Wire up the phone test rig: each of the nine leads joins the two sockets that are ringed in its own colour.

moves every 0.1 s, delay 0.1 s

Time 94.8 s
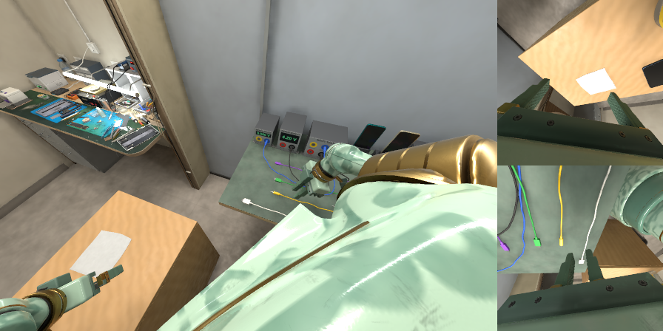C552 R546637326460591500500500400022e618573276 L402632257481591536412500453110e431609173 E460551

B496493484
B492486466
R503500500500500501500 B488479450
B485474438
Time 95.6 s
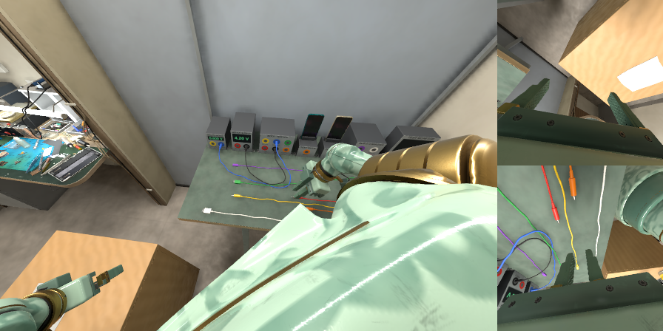C552 R546637325459591500499500400022e615572277 L402632257481592535412500453110e430609171 E460551

B490483460
B494490477
hold
hold
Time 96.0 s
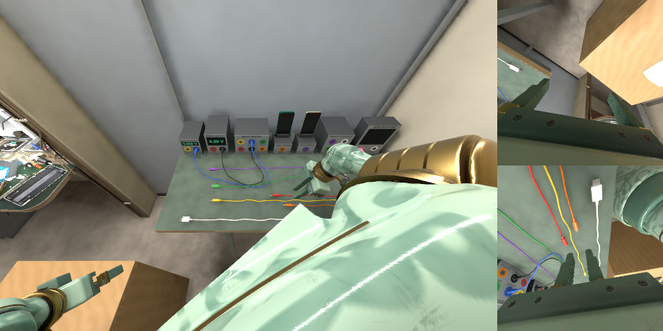C552 R546637326459591500499500400022e617573275 L402631257481591535412500453110e430609173 E460551

hold
R500500500
hold
hold
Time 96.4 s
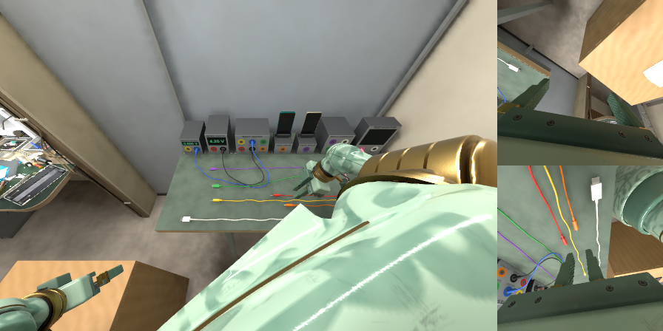C552 R546637326459591500499500400022e618573275 L402632257481591536412500453110e431609173 E460551

hold
R499509500
R500519500
R500529501
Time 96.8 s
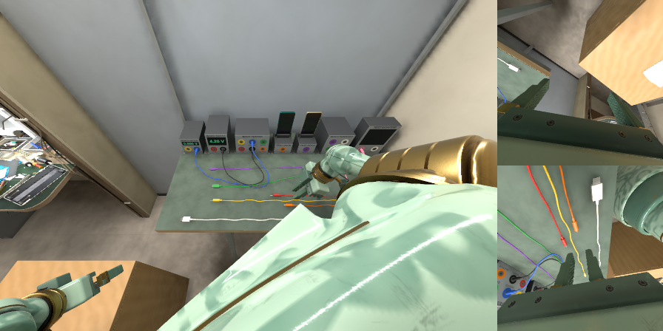C552 R546640326459591500500499400022e617573275 L402632257481591536412500453110e431609173 E460551

R499533501
R499532501
R499527501e489517496
R500518500
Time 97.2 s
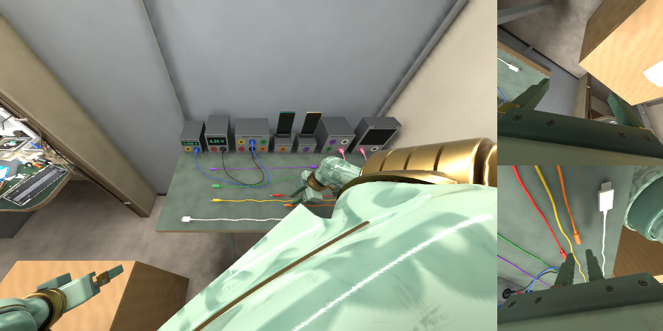C552 R546653326459591499500499400022e614580275 L402632257481592536412500453110e431609173 E460551

R500509500501500499500
hold
R500500500
hold
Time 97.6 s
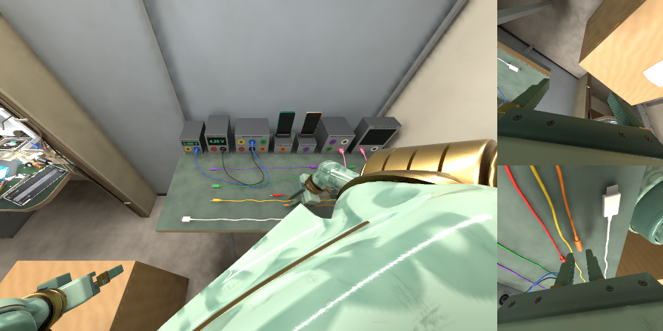C552 R546656326460592500500500400022e611583274 L402632257481591536412500453110e431609173 E460551

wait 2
R501510499500500500496
R501520499
R501521500
R501515500
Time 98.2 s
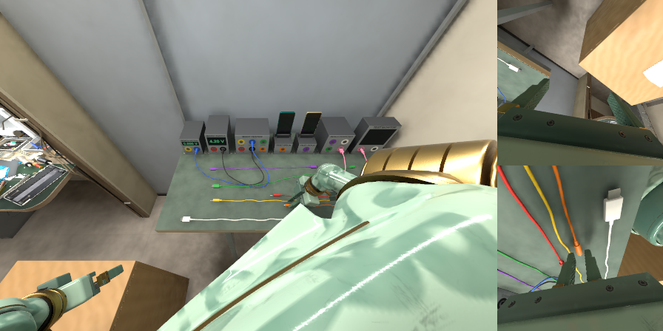C552 R546661326460591500500500400018e610585273 L402632257481591536412500453110e431609173 E460551

R500508500
hold
R500502500500500500482
hold
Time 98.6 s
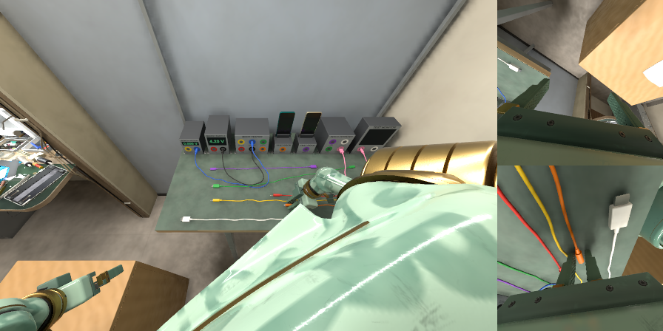C552 R546664326460591500500500400018e609587274 L402632257481591536412500453110e431609174 E460551

hold
hold
R500496501500502500500
R500484501500504500500
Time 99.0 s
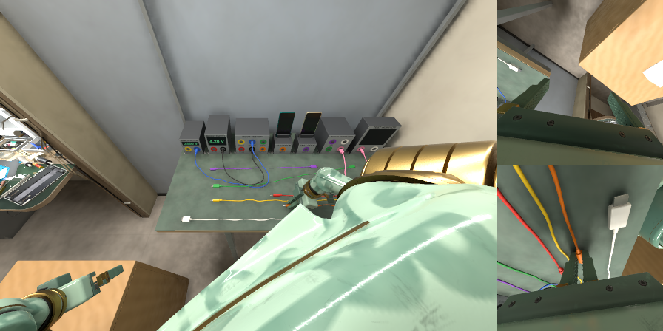C552 R546664326459591500500500400010e609587273 L402632257481591536412500453110e431609174 E460551

R500469500500506500500e509488495
R500458500500508500500e512484494
R498454504500511500500e511484498
R494458511499514500500
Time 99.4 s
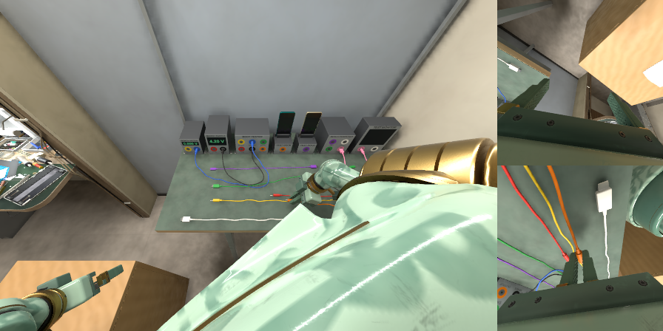C552 R546650326460591505489500401010e612582271 L402632257481591536412500453110e431609174 E460551

R491466518499517500500
R489476524500519500500
R488486528500519500500
R486493530500519500500e488514520
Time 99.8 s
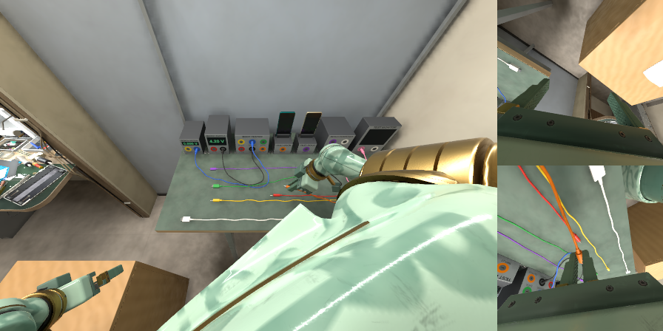C552 R542638334462592514465500406010e614579275 L402632257481591536412500453110e431609173 E460551

R486497531501518500500
R487498531501518500500
R487499531500519500500
R487499531500519500500
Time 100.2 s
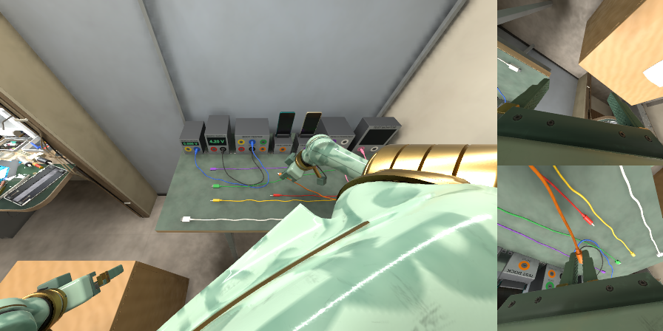C552 R536637347467591524441500419010e608585285 L402632257481591536412500453110e431609173 E460551

R487499531500519500500e478516521
R487499531500519500500
R487499530500519500500
R487499531501519500500
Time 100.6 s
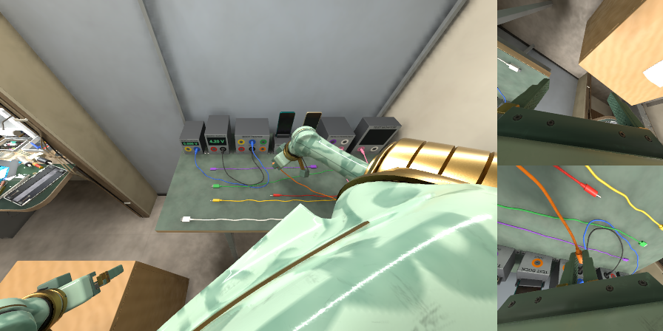C552 R531637360475592531421500438010e599591294 L402632257481591536412500453110e431609173 E460551

R487499530501519500500
R487499530501519500500
R487499530500519500500
R488501530500518500500
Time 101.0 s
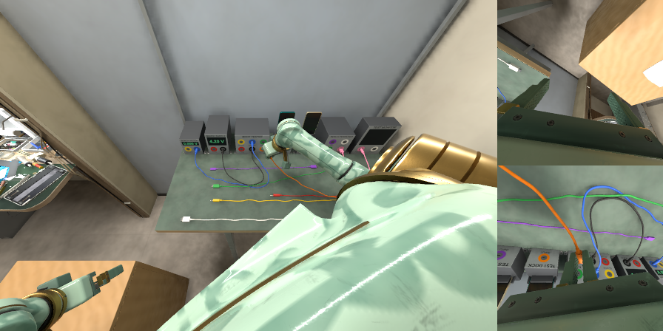C552 R525637373485591538407500462010e587596303 L402632257481591536412500453110e431609173 E460551

R489506530501518500500
R490515528501518500500
R493524524501516501500
R496531517501512501500
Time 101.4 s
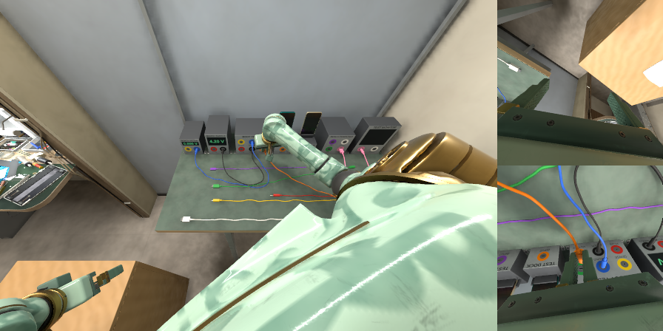C552 R520642385495592540401500488010e573599310 L402632257481591536412500453110e431609173 E460551

R500533512500508500500
R501531510500506500500
R501523509500504500500
R501511507
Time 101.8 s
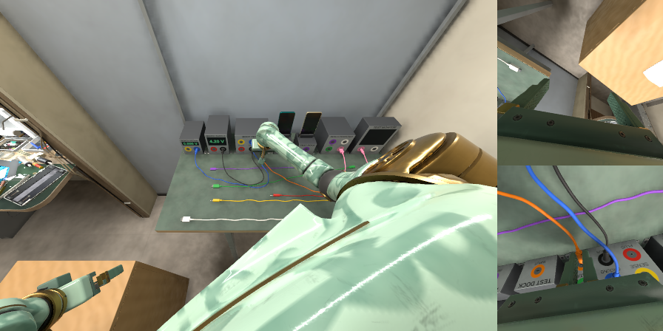C552 R519655391500592540400500500010e564601312 L402632257481591536412500453110e431609173 E460551

R501502504
hold
hold
hold
hold
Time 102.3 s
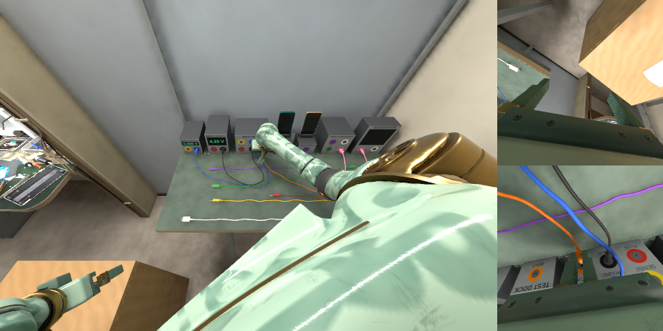C552 R520656392500592540400500500010e563601313 L402632257481592536412500453110e431609173 E460551

hold
R502499501
R503499502
R502499503
R501499504
R500499506
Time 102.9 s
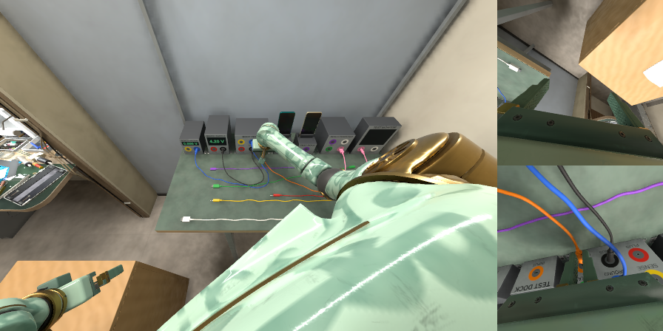C552 R520656393500592540400500500010e563600313 L402632257481591536412500453110e431609173 E460551

R500499506
R500499504
hold
hold
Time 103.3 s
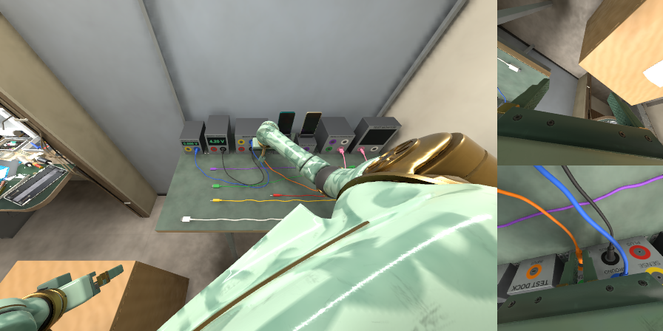C552 R520656395500592540400500500010e562600315 L402632257481591536412500453110e431609173 E460551

R501500507
R501500511
R501500510
hold
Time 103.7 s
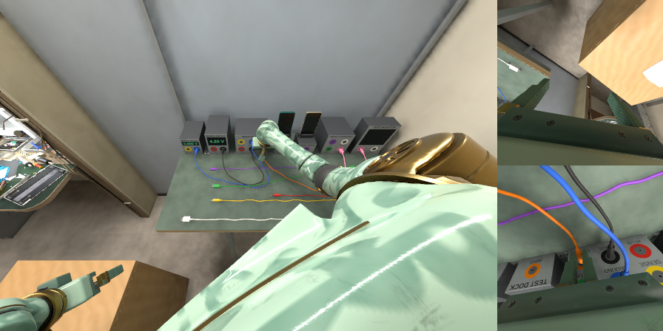C551 R520656397500592540400500500010e561599316 L402632257481591536412500453110e431609174 E460551

hold
R501501508
R501501509
R501501510
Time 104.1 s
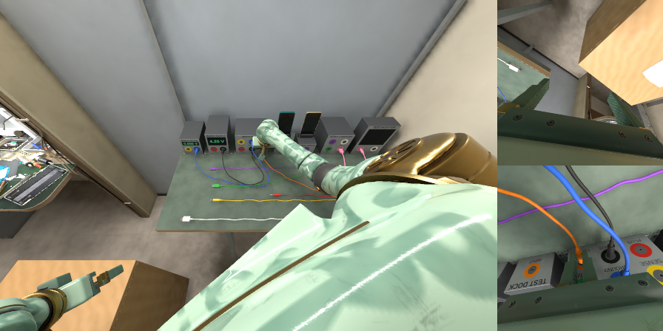C551 R520656397500592539400500500010e561599317 L402632257481591536412500453110e431609174 E460551

hold
hold
hold
R501500503
R501500498
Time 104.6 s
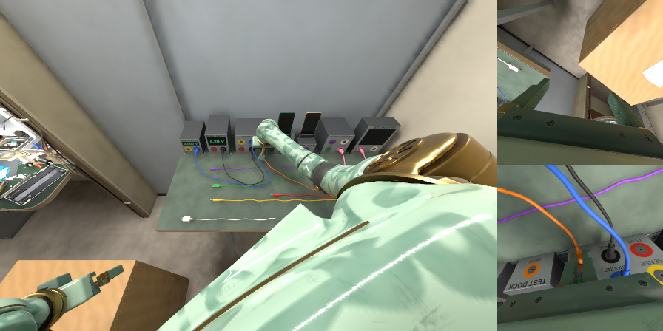C551 R520656398500592538400500500010e560599318 L402632257481591536412500453110e431609174 E460551

R501499497
R501499497501500500500
hold
hold
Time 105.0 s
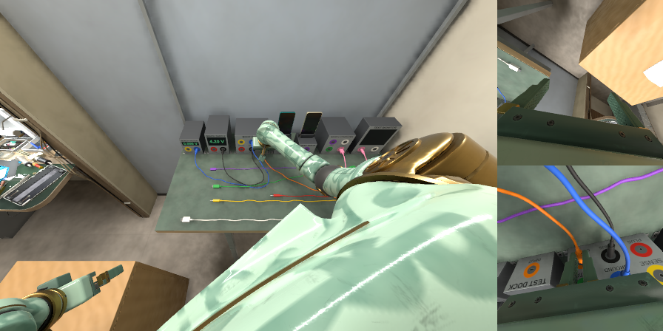C552 R521656396500591541400500500010e562599315 L402632257481592535412500453110e431609173 E460551

R501499498500500500515
hold
hold
R500500499
